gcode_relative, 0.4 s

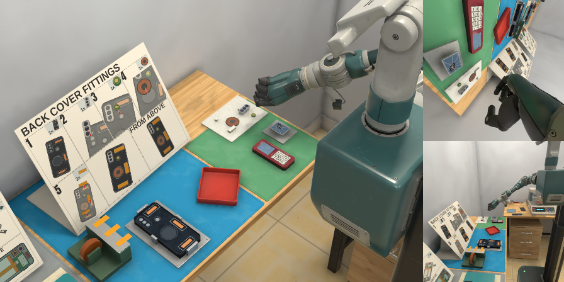R 538 -288 122, 90 -14 -41, 7 98 -19, 15, tips 17 26 107, 17 68 108, 6 44 74, -10 40 66, -22 39 59. Base. Camera -302 811 1294, 48 -52 -70, -74 -67 -1

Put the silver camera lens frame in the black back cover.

G91 G1 X18.0 Y0.6 Z-18.2 A14.2 B14.0 C-16.6 S14.7
